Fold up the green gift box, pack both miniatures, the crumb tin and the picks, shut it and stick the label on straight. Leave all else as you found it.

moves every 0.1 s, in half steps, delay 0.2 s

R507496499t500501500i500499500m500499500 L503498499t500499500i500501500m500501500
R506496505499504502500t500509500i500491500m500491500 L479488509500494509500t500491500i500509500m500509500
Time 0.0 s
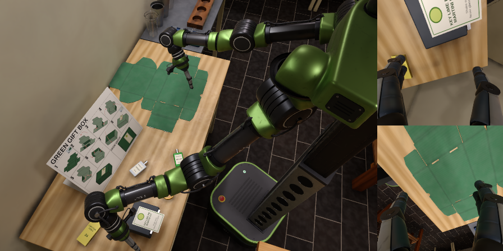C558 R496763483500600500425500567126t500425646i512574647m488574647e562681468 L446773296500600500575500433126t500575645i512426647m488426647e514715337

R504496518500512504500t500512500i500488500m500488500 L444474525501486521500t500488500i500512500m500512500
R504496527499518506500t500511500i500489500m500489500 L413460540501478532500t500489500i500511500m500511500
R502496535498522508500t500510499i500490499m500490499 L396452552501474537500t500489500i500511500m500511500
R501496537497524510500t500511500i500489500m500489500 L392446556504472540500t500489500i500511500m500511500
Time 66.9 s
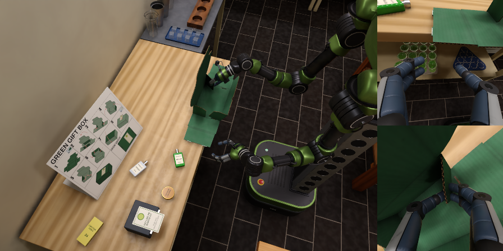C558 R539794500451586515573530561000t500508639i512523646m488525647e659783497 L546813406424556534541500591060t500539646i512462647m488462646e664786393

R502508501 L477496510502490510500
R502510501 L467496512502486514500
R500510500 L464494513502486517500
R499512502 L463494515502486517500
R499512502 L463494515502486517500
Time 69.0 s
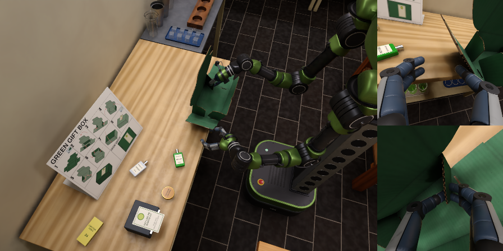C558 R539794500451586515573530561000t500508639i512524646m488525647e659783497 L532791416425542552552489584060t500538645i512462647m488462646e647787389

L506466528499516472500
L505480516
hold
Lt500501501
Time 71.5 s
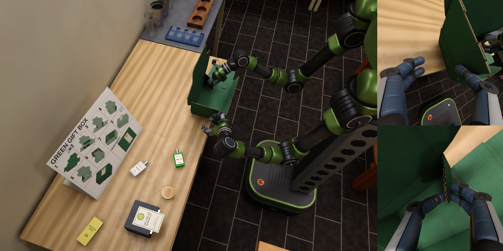C558 R537793501460591513576525560000t500508639i512524646m488525647e652781498 L534780429464564567561462570060t500539646i512462647m488462646e624783387

L506494514
hold
hold
hold
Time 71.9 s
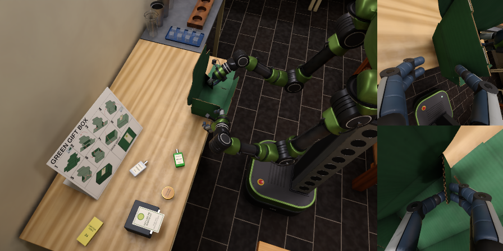C558 R537793501460591512576525560000t500508639i512524646m488526647e652781498 L535779433474568569559454567060t500539646i512462647m488462646e619781388

R502504501496500498500 L507502508504490488500t500506499i500496499m500496500
L511504517506482476500t500511499i500493499m500493500
R500504500 L517506523509476466500t500512499i500493500
L518506525508474463500t500510499
L520508526509472462500
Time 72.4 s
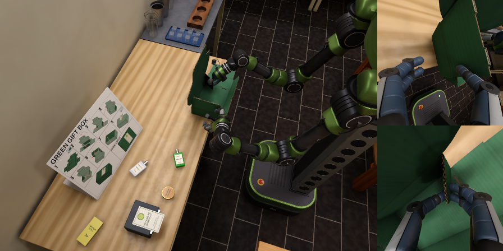C558 R537793501461591512576525560000t500508639i512524646m488526647e652781498 L536779434475568569553450568066t500542645i512459646m488459646e620782388

L517508527509472462500t500504500
L520506526511470463500t500502501
L521506525510470464500t500501501
L525506522507468465500t500500501
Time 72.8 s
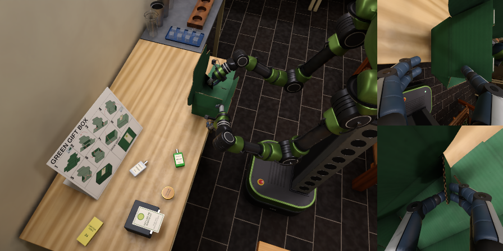C558 R537794501461591512576524560000t500508639i512524646m488525647e652781498 L539780438480570569531438572078t500550644i512455647m488455646e625783389

L527506521506468467500t500499500
L529506522504466466500
L529506522504466466500
L530506520504466466500t500500501
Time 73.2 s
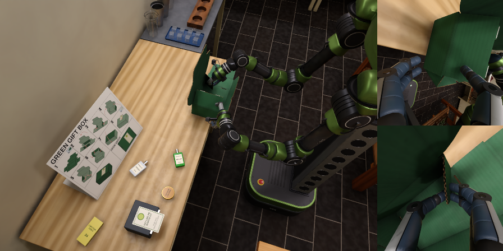C558 R537794501461591512576524560000t500508639i512524646m488525647e652781498 L542781441482570569505431572077t500549646i512455647m488455646e632785390

L531508523503466468500
L532514530495466479500
L531520539485466490500
L526518532485476499500t500500499
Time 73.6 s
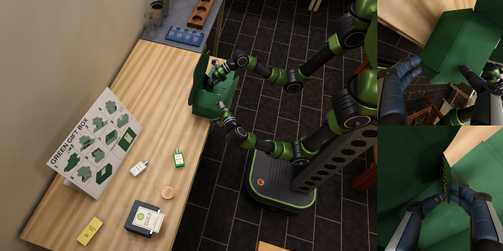C558 R537794501461591512576524560000t500508639i512524646m488525647e652781498 L547782444483572567478431569075t500547646i512455647m488455646e640786390

L517510520488486501500
hold
hold
Lt500499500
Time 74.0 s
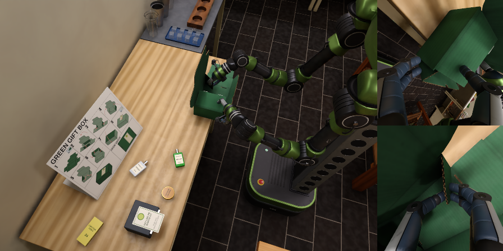C558 R537794501461591512576524560000t500508639i512524646m488526647e652781498 L550785449477577560465436568076t500548645i512455647m488455646e648787390

hold
L502500501498498499500t500506501i500494500m500493501
L504500497497496494500
L506500497496494491500t500507500
L506498497495492488500t500504500
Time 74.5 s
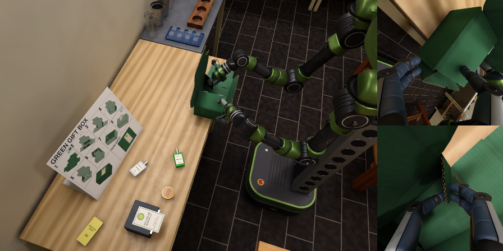C558 R537794501461591512576524560000t500508639i512524646m488526647e652781498 L551785449476577559464437569077t500548645i512454647m488454646e649787390

L509502500500490491500
L510506503513486496500m500500499
L510512507523484503500
L509514509529482509500t500499500
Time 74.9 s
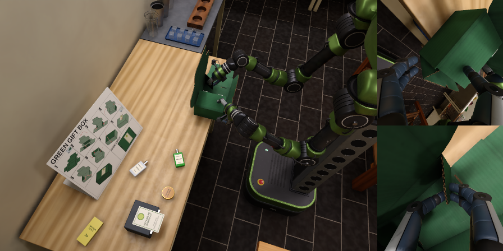C558 R537794501461591512576524560000t500508639i512524646m488526647e652781498 L551785448478579557458440568089t500555646i512449647m488449647e649787390

L507512508527484509500t500498500
L503508506
Lt500497500
hold
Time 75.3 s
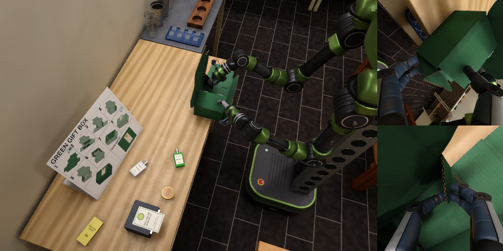C558 R537794501461591512576524560000t500508639i512524646m488526647e652781498 L552787449470570565454430555089t500555645i512449647m488449646e658787389

Lt500497500
Lt500497500
L502502501499500502500t500494500i500504500m500505500
L501502503495502509500m500506500
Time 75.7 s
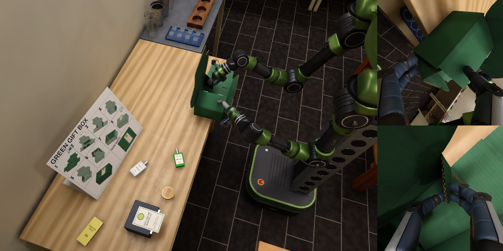C558 R537794501461591512576524560000t500508639i512524646m488526647e652781498 L552787450468567567454427551089t500554645i512449647m488449646e660786388

L500500504491506518500t500494500i500504499
L498500508488508523500t500498501i500499500m500501501
L499498511484508526500t500489500i500506500m500507500
L499498511483508527500t500480499i500513499m500514499
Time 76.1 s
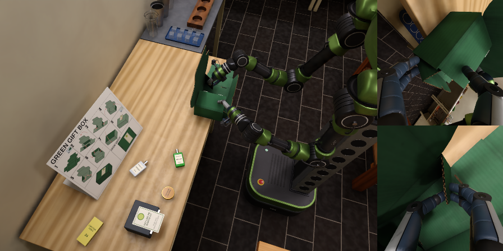C558 R537794501461591512576524560000t500508639i512524646m488526647e652781498 L552787450465567566459426554082t500552645i512453646m488453646e660786388

L499498511484508526500t500476498i500517499m500518499
L496500512482506518500t500486499i500510500m500512500
L494500512481504506500t500490499i500514499m500512499
L490498515479502493500t500499500i500510500m500505500
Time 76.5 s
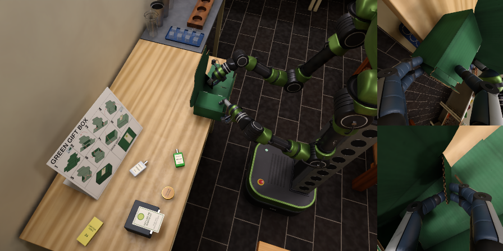C558 R537794501461591512576524560000t500508639i512524646m488526647e652781498 L552787451458567561472426562056t500535645i512459646m488464646e661786388

L490500515478500486500t500502501i500507500m500502500
L490500515476498481500
R504500497496500500500 L490500515477498479500t500504501i500506500m500499500
L491500513477498479500t500504500i500505499m500498500
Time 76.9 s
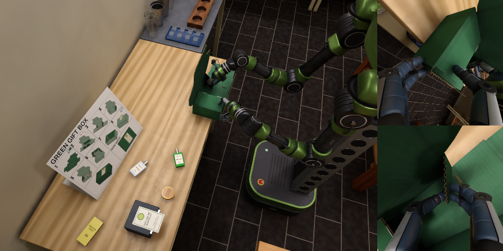C558 R537794501461591512576524560000t500508639i512525647m488525647e652781498 L550788453461575553471435570053t500533645i512459647m488468646e656787389

L494502512477498479500m500498500
L494502512475498478500t500503500
L494502511477498479500i500506500m500499500
R502500496 L495500509483498484500
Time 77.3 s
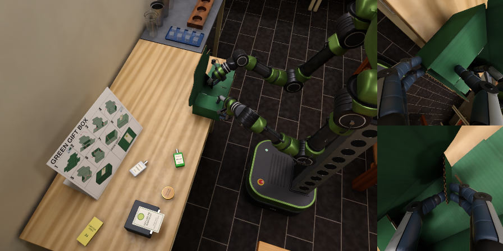C558 R537794501461591512576524560000t500508639i512525647m488525647e652781498 L549788454469585542463449578059t500537645i512456646m488465646e647787391

Lt500502500
L501500503496500495500t500502501
hold
hold
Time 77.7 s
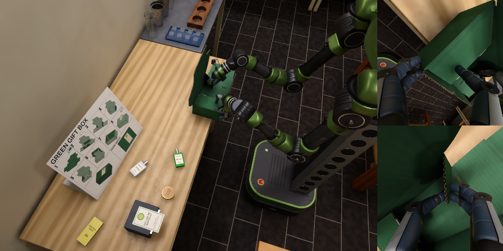C558 R537794502461591512576524560000t500508639i512525647m488525647e652781498 L548789455476591534459459581062t500539645i512455647m488464646e640786394

hold
L501498503
hold
Rm500477492 L500500504499500497500
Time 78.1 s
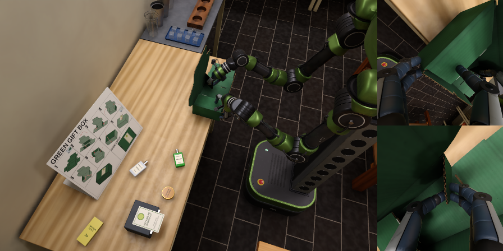C558 R537794501461591512576524560000t500508639i512525647m488525647e652781498 L548789455477591534459459582063t500540646i512456647m488464646e639786395

L496504507489504492500
L490508511478508486500
L486510513471510482500
L485514515467508481500
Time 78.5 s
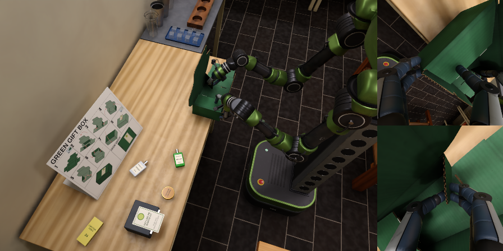C558 R537794501461591512576524560000t500508639i512525647m488525647e651781498 L548789455479593531459463583063t500540646i512455647m488464646e638786395

L488518514465504481500
R503500495497500501500 L492518511465500484500
L496514507476498490500
hold
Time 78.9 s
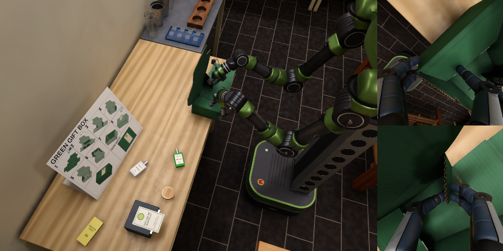C558 R537794502461591512576524560000t500508639i512525647m488525647e652781498 L546791457490598514460483590064t500540646i512454647m488463646e628783401

L501504503
hold
hold
L503506499500500500500t500498500i500510500m500503500
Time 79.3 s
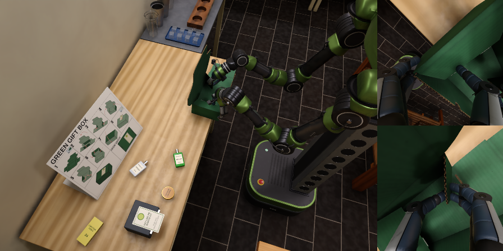C558 R537794502461591512576524560000t500508639i512525647m488525647e652781498 L546793457493600506459491591065t500540646i512454647m488462646e624782404

L502512496497500501500t500490498i500516499m500509499
L503516495497502501500t500484497i500520498m500513498
L502518492497502501500t500484497i500519498m500513498
L502518492497500501500i500519498m500512498
L501520494497500501500t500493499i500518498m500511499
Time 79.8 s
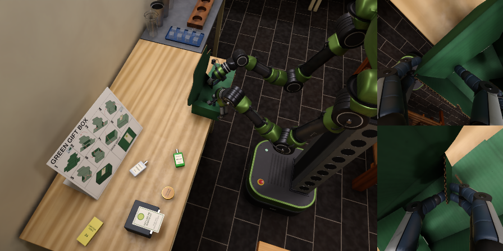C558 R537794502461591512576524560000t500508639i512525647m488525647e652781498 L546794456492600505460492591056t500534645i512458646m488466646e624782404

L501520494497500501500t500495499m500510499
R501500494 L501520494497502501500t500495499i500514498m500510499
L501520494497502501500t500495499
L502520492496502503500t500487497i500519497m500516497
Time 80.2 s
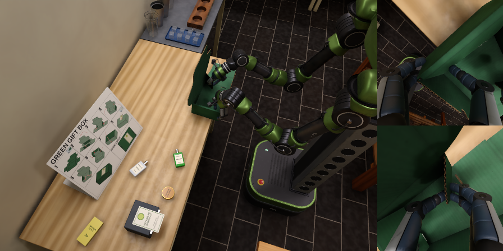C558 R537794502461591512576524560000t500508639i512525647m488525647e652781498 L546796455492600503460494592039t500525643i512466645m488472645e626782403

L502520492t500487497i500519497m500516497
L502518492t500487496i500519496m500517496
L501514494499500502500t500490497i500519496m500517496
L501512494500500500500t500490497i500518496
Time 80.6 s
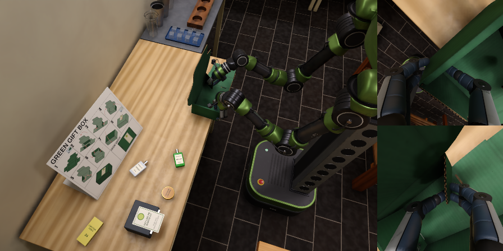C558 R537794502461591512576524560000t500508639i512525647m488525647e652781498 L547798453491600500462496592024t500517641i512474645m488479644e627783402

L501512494503500499500t500489497
L502510492506500497500t500487496i500519495m500512496
L502508492512500495500i500518495
L503508490515500492500t500486495
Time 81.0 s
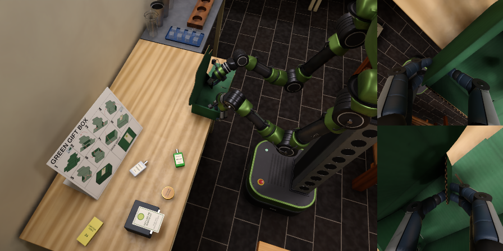C558 R538794501461591512576524560000t500508639i512525647m488525647e652781498 L547799452490600500462496593018t500517642i512477645m488485644e628783402

L501508489518500491500
L502506488518500491500
L502506488515500492500t500485494i500514496m500508497
L504506488513500493500
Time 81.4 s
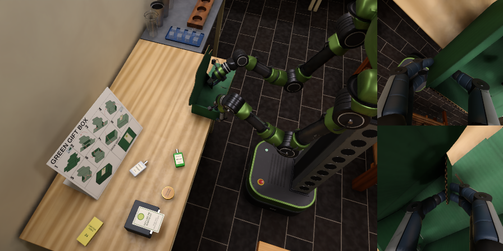C558 R537794501461591512576524560000t500508639i512525647m488525647e652781498 L547799451493599508463490592017t500517642i512480644m488487644e628783400

L503506490509498496500
hold
L503506495
hold
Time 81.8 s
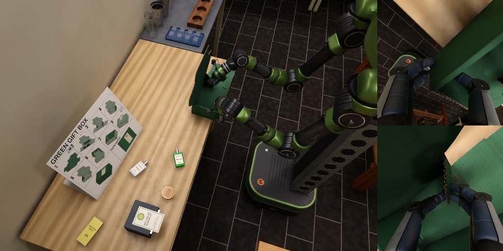C558 R537794501462592512576524560000t500508639i512525647m488525647e652781498 L547799450496599515463485592017t500518643i512481644m488488643e629784399

hold
L502500496497504501500t500491497i500507499m500503499
L503494499494510503500t500499500i500501500m500500501
L503490499491514504500t500501500i500499500m500498500
L505488498491516504500t500503500i500497500m500497500
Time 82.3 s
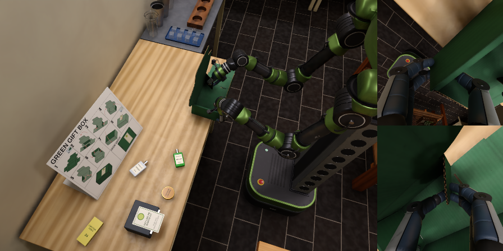C558 R537794501462592512576524560000t500508639i512524647m488525647e652781498 L547799450496599515464484592017t500518643i512481644m488488643e629784398

L505488498491516504500t500503500i500497500m500497500
L505488498490518506500
L497492496488524505500
L488498496487534507500t500499499i500501500m500499500
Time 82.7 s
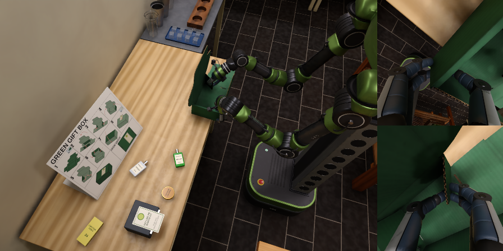C558 R537794501462592512576524560000t500508639i512524647m488525647e652781498 L548797450495599511472488595024t500522644i512478645m488486644e627783399

L480500499488542510500t500498499i500502500
L477500501489546512500
L472498506493548514500
L470498509496546516500
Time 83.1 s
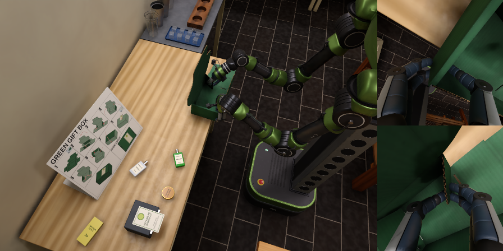C558 R537794501462592512576524560000t500508639i512524647m488525647e652781498 L546797450492600505489494599025t500524643i512478645m488485644e624782401

L463500515500542522500t500498499
L456500520502538530500t500498500i500503499
L448502522506532537500t500498500i500505498
Rt500518486i500485497 L442502524506528539500i500508498m500503499
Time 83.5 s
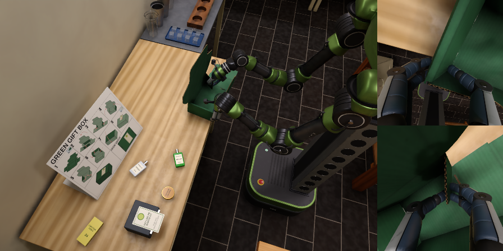C558 R537794501462592512576524560000t500508639i512525647m488525647e652781498 L541797451484599505514497599027t500523643i512475646m488483644e619780402

L439508527506518539500i500510497
Ri500482496m500479492 L436512527506510539500i500512496m500505498
L434518531507504538500i500514496m500506498
Ri500478495m500482493 L437520530506500535500i500515495m500507498
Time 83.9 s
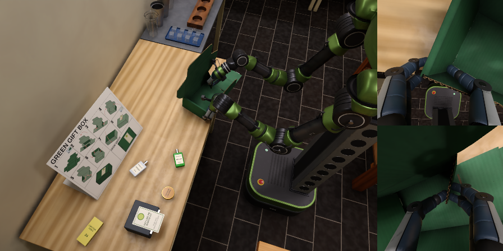C558 R537794502462591512576524560000t500508639i512529647m488523646e652781498 L531797454467594511530500595028t500521643i512471646m488481645e618780403

L453518525504500527500i500516495m500508499
Li500518494m500509499
L490516511t500500501i500519494m500510499
Ri500478496 Li500520493m500511499
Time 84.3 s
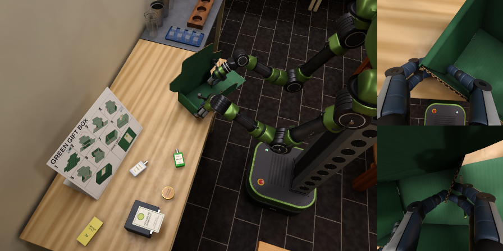C558 R538794502462592513577524559001t500508639i512531647m488522646e652781498 L521798457451586514530502595029t500521643i512472646m488480643e618780403

Lm500512499
Ri500477495 Li500521492
L501514507503502499500t500495500i500510498m500502502
L499512506505500491500t500486496i500513497m500506500
Ri500475495 L497510505506496485500t500479492i500519495m500512498
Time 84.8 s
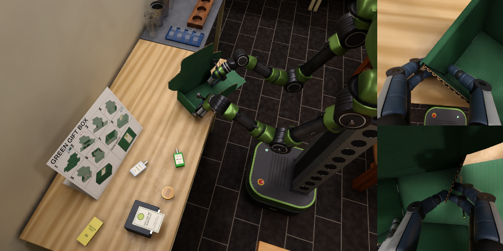C558 R538794502462592513577524559002t500508639i512532647m488523646e651781498 L520798458449585513530503595029t500523644i512474646m488481643e618780403

L496508503507494479500i500520494
R498500490 L498506504506494476500t500490495m500514496
R500498491 L499504502507494474500t500495498i500520493m500514495
R500498491499498502500 L499502502506492471500i500519494m500514495
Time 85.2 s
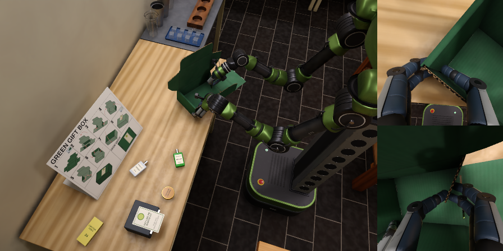C558 R538794502462592513577524559001t500508639i512531647m488523646e651781498 L519798458454588513528500596016t500510640i512474646m488481644e615778404

L499502502506492471500
L499500502506490471500m500511496
R500496491 L499500502506490471500
L499500502506490471500i500517495
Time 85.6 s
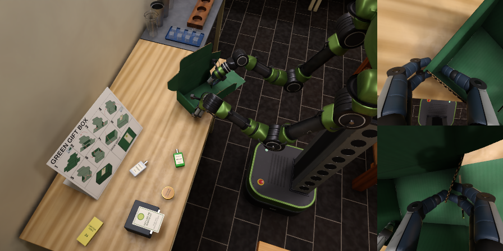C558 R538794502462592513577523559001t500508639i512531647m488523646e652781498 L518798457467593514524494597014t500511640i512475645m488483644e609776405

L500500500506490471500
R502498492 L499504502498490474500
L498512504485492476500
L498516504480494478500
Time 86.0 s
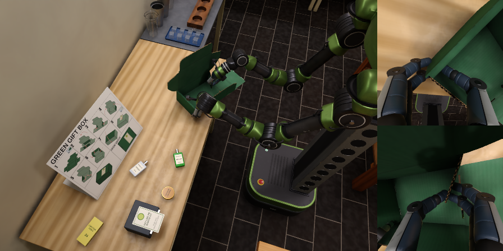C558 R538794502462592513577523559001t500508639i512530647m488522646e652781498 L518797457481597515518489598013t500511640i512476645m488485644e604772406

R501496494 L497516501488496480500
R501496494499500502500 L497516496499498481500
R501496494t500519484i500478495m500483494 L499516493507498483500
L498514490511498483500
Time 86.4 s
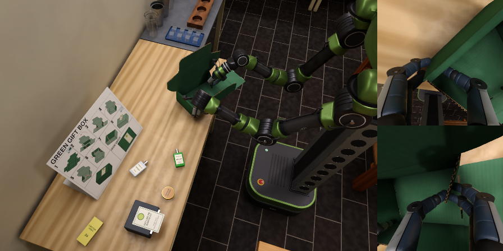C558 R538794502462592513577523559001t500508640i512529647m488523646e652781498 L517797457491599507515494599013t500511640i512476645m488486644e598768408

R501496494 L499512488511498483500
L504510488510496485500i500514497m500505498
L513510489506492489500
R503498495i500481495m500482494 L527512487504486493500
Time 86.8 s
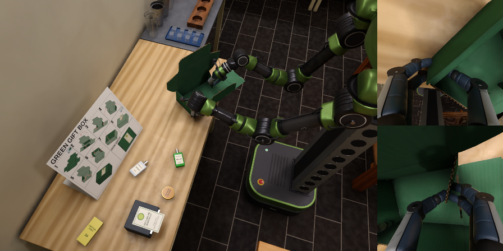C558 R538794502462592513577523559000t500508640i512528647m488523646e652781498 L517798456500599512515488598013t500513640i512478644m488488643e595766407

R505498494500500500500 L540512485500480496500t500490496i500512497
R508498493 L552512482500474496500
R510498494 L562512481500470496500
R509498496 L571512481500468496500
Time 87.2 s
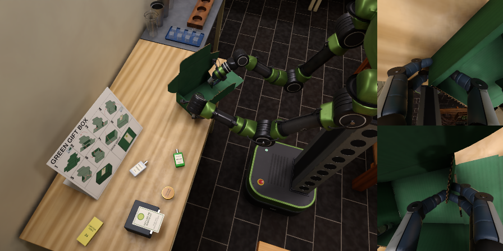C558 R538794502462592513577523559000t500508639i512527647m488523646e652781498 L519797454502599515510485598013t500513641i512478644m488488643e597768406

R509498496i500484496m500481494 L577512482500464496500
R509498496 L580512485500462496500
R509498496 L582512486500462496500
R508498497 L580512490502462496500
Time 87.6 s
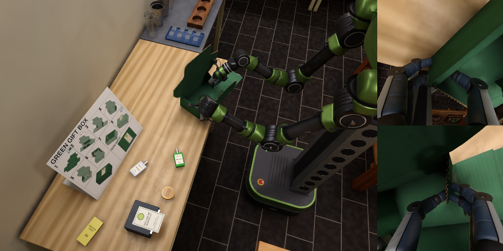C558 R539794502463592514577523559000t500508639i512526647m488524646e653781498 L528797451499599515495485599013t500513641i512478644m488488643e607775403

R508498497i500487497m500480494 L579512492502464496500
R508498497 L574512496502464496500
R508498497499500502500 L567512497500468496500
R507500499 L556510500500472496500
